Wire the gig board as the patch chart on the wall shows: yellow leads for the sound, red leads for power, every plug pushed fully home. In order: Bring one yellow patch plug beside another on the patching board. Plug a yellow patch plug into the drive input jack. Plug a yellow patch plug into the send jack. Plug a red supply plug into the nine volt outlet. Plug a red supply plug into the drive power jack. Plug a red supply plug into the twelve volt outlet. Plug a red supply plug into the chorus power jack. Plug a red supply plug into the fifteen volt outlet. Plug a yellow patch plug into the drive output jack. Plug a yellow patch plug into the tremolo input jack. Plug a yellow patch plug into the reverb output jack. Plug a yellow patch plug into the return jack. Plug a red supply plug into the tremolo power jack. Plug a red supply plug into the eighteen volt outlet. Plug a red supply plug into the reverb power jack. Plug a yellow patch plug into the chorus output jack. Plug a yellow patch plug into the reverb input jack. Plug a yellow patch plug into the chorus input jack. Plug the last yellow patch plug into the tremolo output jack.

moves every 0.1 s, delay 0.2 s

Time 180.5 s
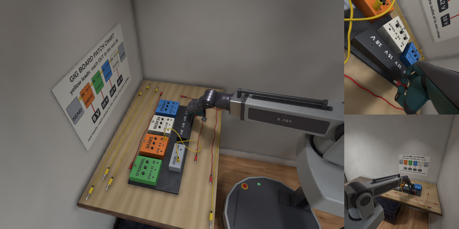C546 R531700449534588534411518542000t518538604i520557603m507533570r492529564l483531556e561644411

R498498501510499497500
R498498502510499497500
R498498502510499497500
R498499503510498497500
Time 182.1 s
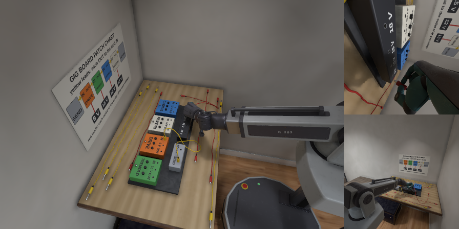C546 R528697454537548579408506539000t519538604i519558604m507533570r492529564l483531556e557658397

R490501512509498500500
R488503514506499500500
R489506513
R492506509
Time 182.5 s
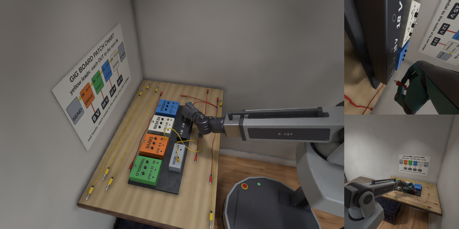C546 R524697459534538586407502536000t519538604i519558604m507533570r492529564l483531556e554664398

R496504505
hold
hold
hold
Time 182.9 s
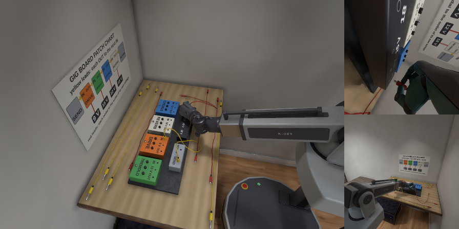C546 R522699461534538586407502536000t519538604i519558604m507533570r492529564l483531556e552666400

R499500500
R499500500500500499500
R500504499501500495500
R501508498502500491500
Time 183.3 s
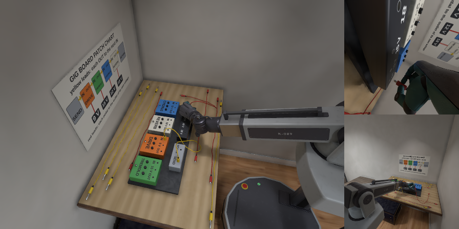C546 R522699461534538586407502536000t519538604i519558604m507533570r492529564l483531556e552665400

R500507498501500492500
R500503499
hold
hold
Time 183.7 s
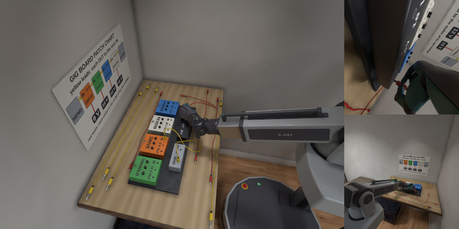C546 R523701460538533587407510536000t519538604i519558604m507533570r492529564l483531556e550667399

hold
hold
hold
R500500502
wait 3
R500501501500500499500t500512493i502489493
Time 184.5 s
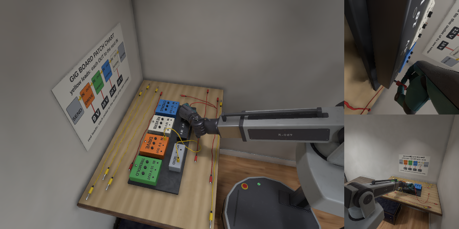C546 R523701460538533587407510536000t519538604i519558604m507533570r492529564l483531556e551667400

R500502501500500498500
R500502501
R500502500t501511494i498490494
R500502500t501509495
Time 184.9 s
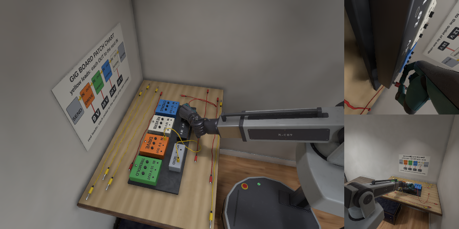C546 R523701460538532587408512536000t518543601i523552601m507533570r492529564l483531556e550668400

R500502501
R499500501t502510495i500491494
Ri501491493
hold
